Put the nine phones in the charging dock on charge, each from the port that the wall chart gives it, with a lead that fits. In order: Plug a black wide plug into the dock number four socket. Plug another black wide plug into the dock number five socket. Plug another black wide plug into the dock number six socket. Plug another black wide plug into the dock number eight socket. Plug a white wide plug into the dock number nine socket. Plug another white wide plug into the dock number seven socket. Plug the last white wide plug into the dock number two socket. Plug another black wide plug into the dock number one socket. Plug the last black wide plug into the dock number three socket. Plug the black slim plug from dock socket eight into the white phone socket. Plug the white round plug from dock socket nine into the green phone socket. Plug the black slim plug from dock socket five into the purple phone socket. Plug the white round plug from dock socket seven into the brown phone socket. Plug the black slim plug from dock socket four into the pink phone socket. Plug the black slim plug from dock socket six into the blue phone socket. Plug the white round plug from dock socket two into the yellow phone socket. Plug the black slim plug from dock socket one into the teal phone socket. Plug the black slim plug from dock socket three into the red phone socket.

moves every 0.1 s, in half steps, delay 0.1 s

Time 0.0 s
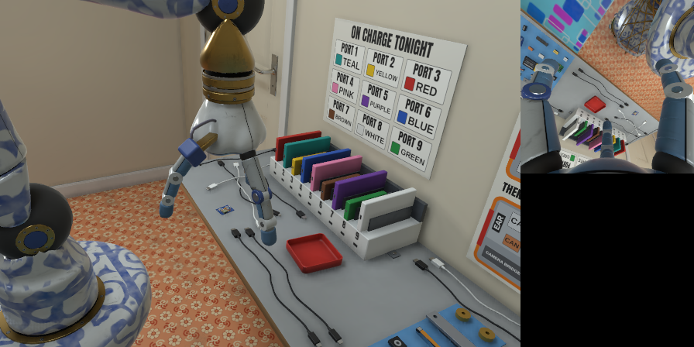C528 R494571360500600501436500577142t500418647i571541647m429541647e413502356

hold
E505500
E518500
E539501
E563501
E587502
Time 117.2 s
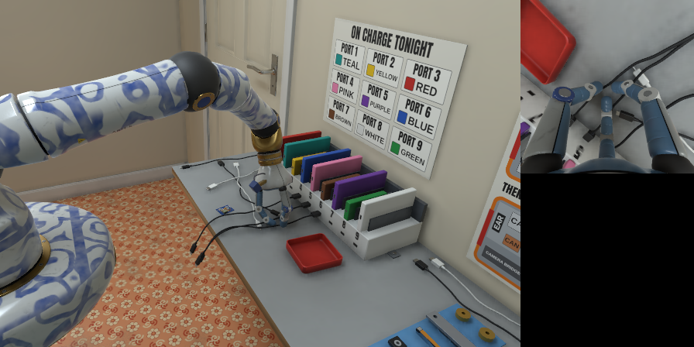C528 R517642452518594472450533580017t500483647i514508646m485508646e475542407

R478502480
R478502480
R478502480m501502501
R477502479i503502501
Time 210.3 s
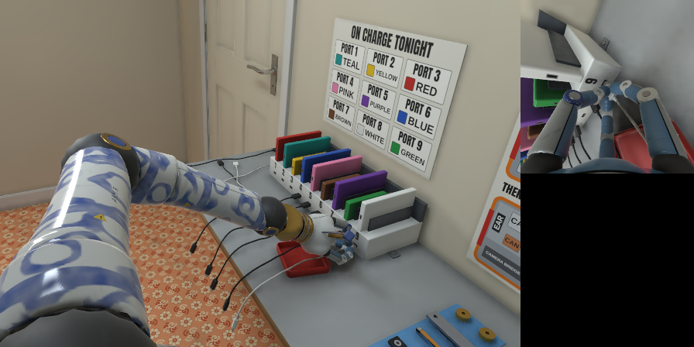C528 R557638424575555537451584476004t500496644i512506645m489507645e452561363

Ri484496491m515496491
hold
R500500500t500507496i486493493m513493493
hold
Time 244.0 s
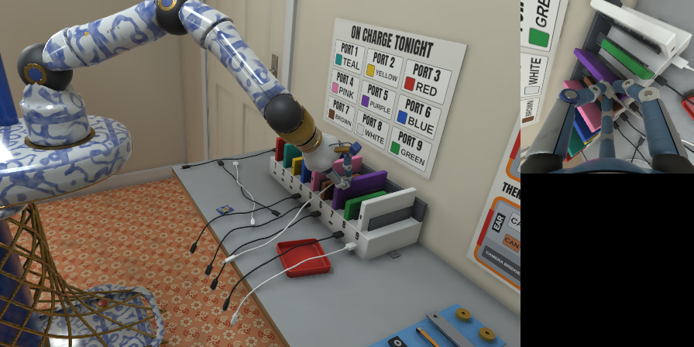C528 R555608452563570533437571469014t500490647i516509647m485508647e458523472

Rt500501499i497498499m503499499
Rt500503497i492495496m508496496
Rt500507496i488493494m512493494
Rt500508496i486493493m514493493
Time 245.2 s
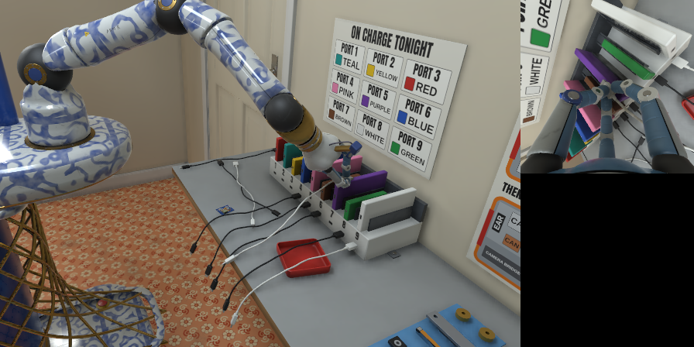C528 R555607452563570533437571469007t500495645i514507646m487506646e458522472

R489484495
R470490488
R450502476
R436510468t500504498
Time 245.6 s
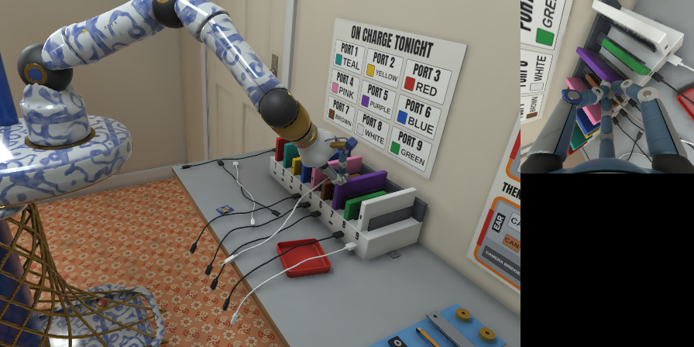C528 R551605450563570533437571469007t500495645i514507646m487506646e456519472

R442534470503500497500i485496493m514496493
R460572481505500491500
R480598489505498489500
R493604496505498489500
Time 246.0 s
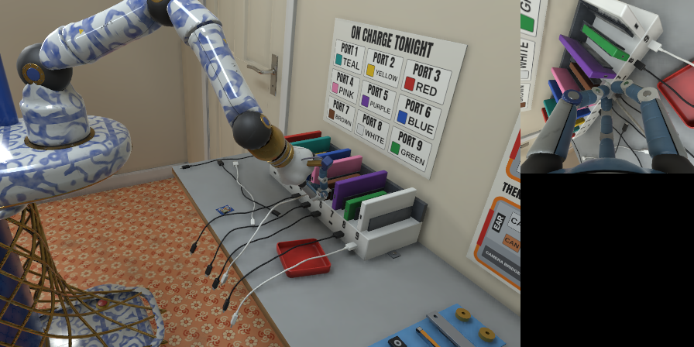C528 R540615445566567534440575471007t500495645i514507646m487506646e455518468

R498592499505500489500
R501576502505502491500
R507558504503500495500
R513546507m515496493
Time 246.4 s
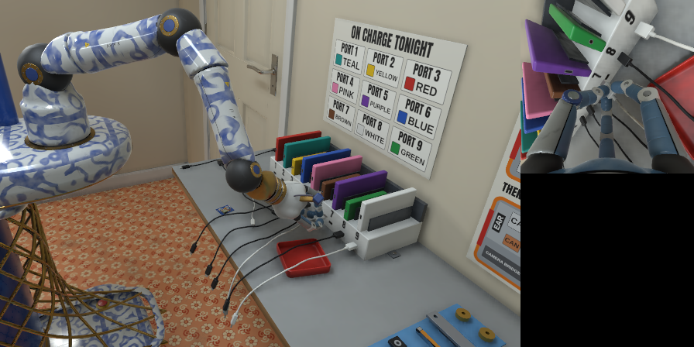C528 R541633445571561536446579473007t500495645i514507646m487506646e460532462

R514532508t500503499
hold
Rm515496492
hold
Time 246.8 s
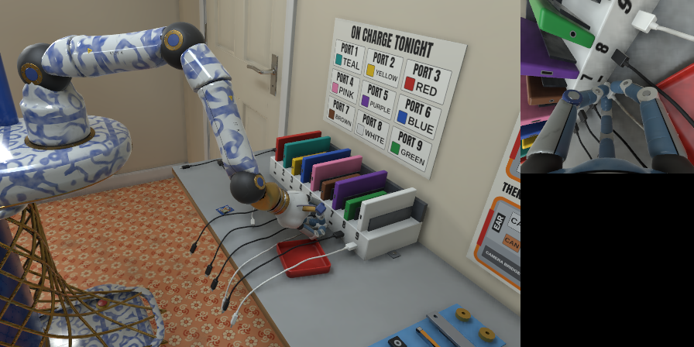C528 R543638446571560537446580473007t500494645i514506646m487506646e462539461

hold
hold
hold
Ri485498492
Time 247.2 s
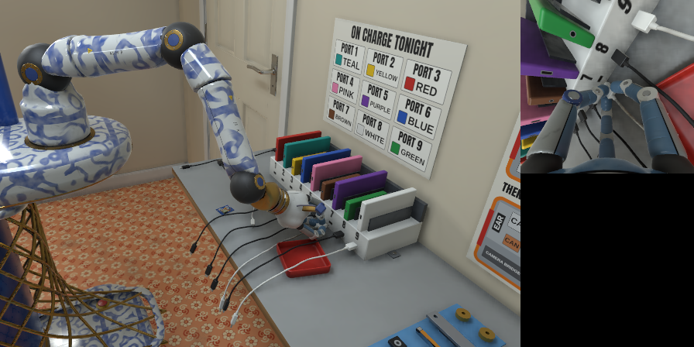C528 R543638446571561537446580473007t500494645i514506646m487506646e462538462

hold
hold
R501500498502502499500
R501500498503502497500t500505498i482497492m518495490
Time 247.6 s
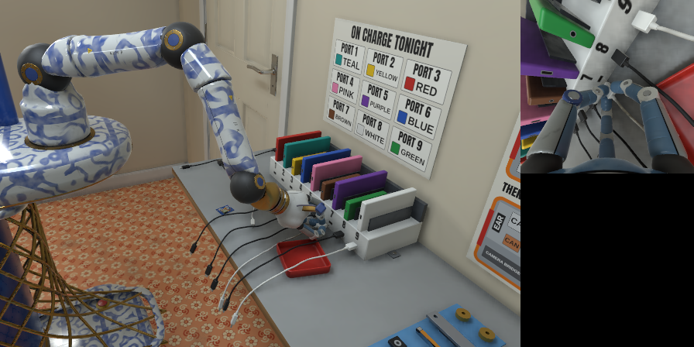C528 R543638446571560537446580473007t500494645i514506646m487506646e462538462

R501500498503500497500t500505497i482497491
R502500499
R502500499503500497500
R502500501505500497500t500504498
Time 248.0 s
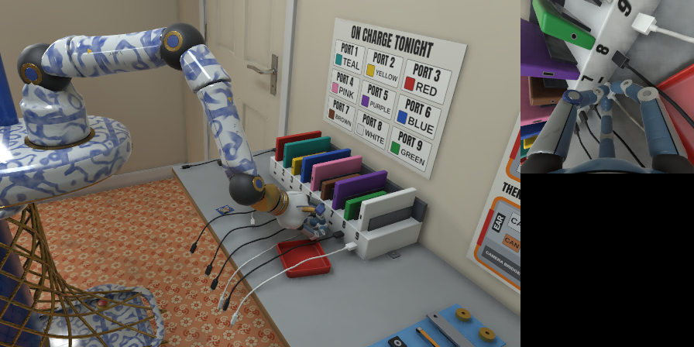C528 R543638446572559537447581474007t500495645i514507646m487506646e462539461

hold
R502502501503500497500
R502500501503500497500
R502500501
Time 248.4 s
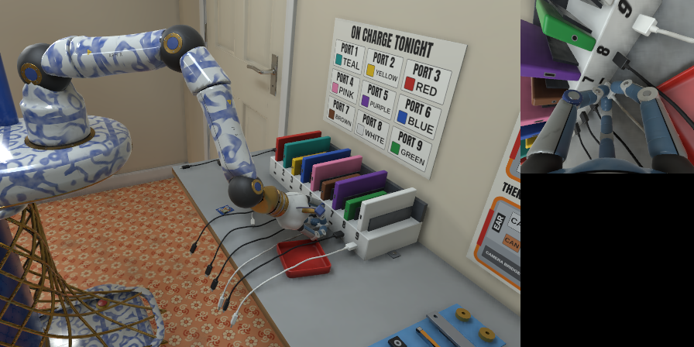C528 R544638446573556538449583476007t500495645i514507646m487506646e462540460

R504502501502500499500
hold
R502500501i481497491
R501500502t500503498
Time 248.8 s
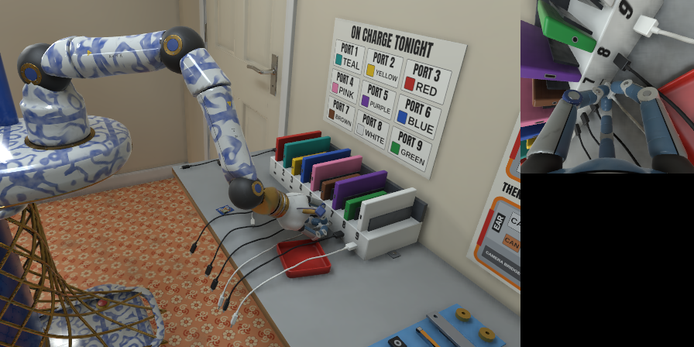C528 R544638446574555538450583477007t500495645i514507646m487506646e462540459

R501502502
hold
Rt500503499m519496490
R501504502
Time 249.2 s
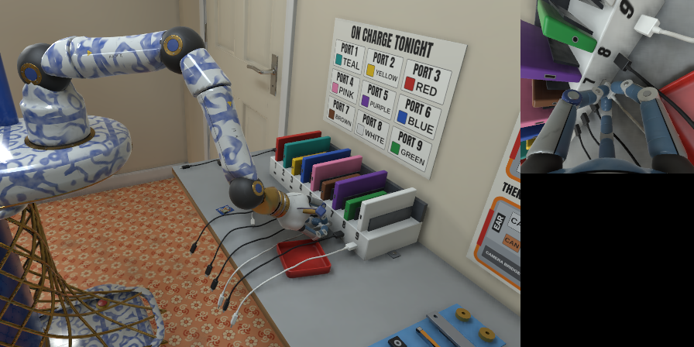C528 R544638446574555539450583477007t500495645i514507646m487506646e462540460

hold
hold
hold
hold
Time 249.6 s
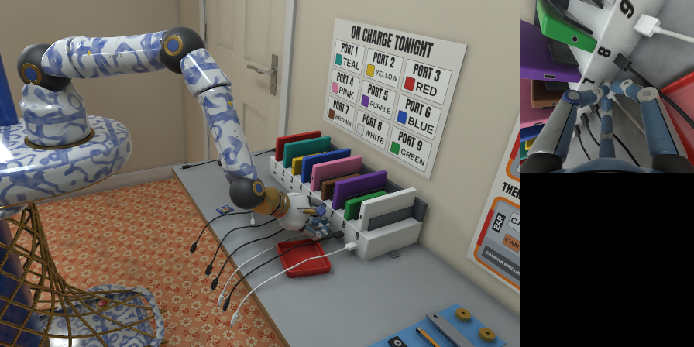C528 R544638447574556538450583476007t500495645i514507646m487506646e462541460

R503502503
hold
R505500503
Rt500502499
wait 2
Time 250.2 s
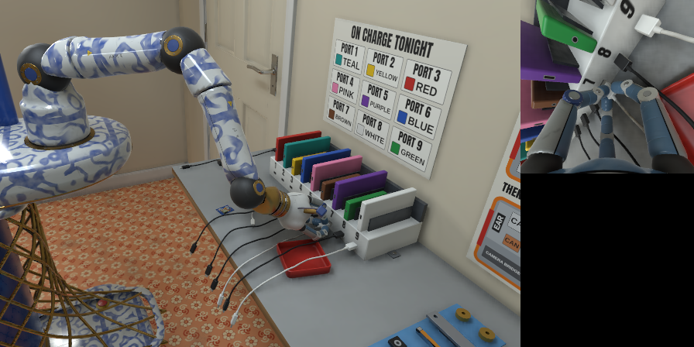C528 R545638447574556538449583477007t500495645i514507646m487507646e462541460

R502500501
R500500500
R498500499
R498500499
R498500499i481497490
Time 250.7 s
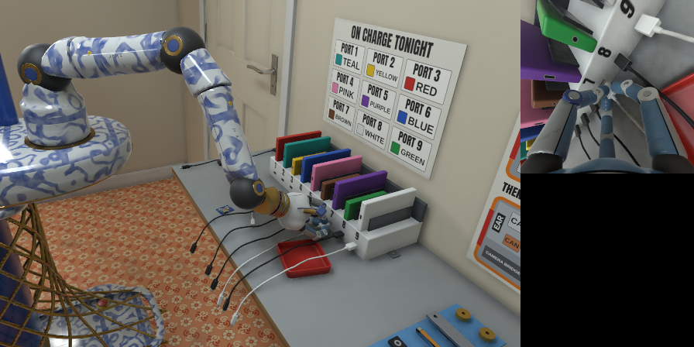C528 R544638447574555539450583477007t500495645i514507646m487506646e462541460

hold
R500500500m519496489
R502500501
hold
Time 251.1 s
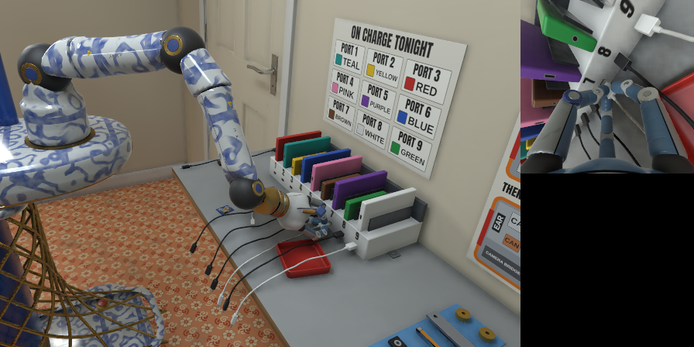C528 R544638447574555539450583477007t500495645i514507646m487506646e462540460

R503500503
hold
R503500503
hold
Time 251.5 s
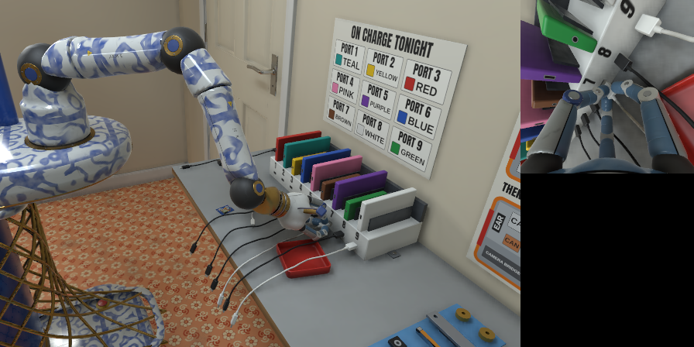C528 R545638447574555539450583477007t500495645i514508646m487506646e462541460

R504500501
hold
hold
R503500503t500504498i477493487m524493486
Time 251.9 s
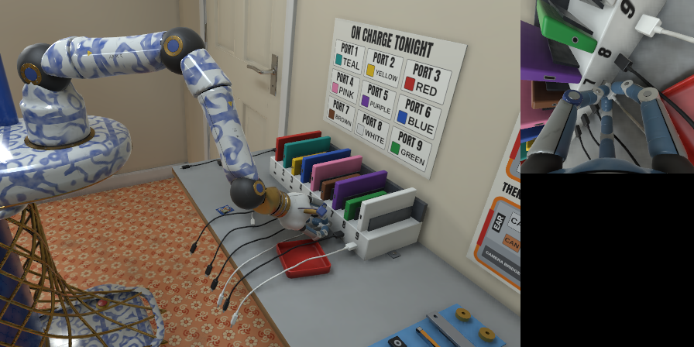C528 R545638447574555539450583477007t500495645i513508646m487507646e462541460

R505500503t500510494i471489480m530489479
Ri470489479m531489478
R507500504
R509498505i471490481m530490480
R511498505
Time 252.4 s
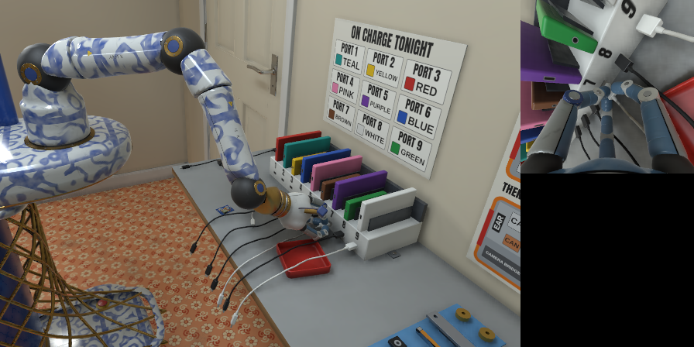C528 R545638447574555539449583477006t500497644i513508646m488506645e462541460

R511498505t500508496
R513500506t500507496
R514500508m530490480
R514500508
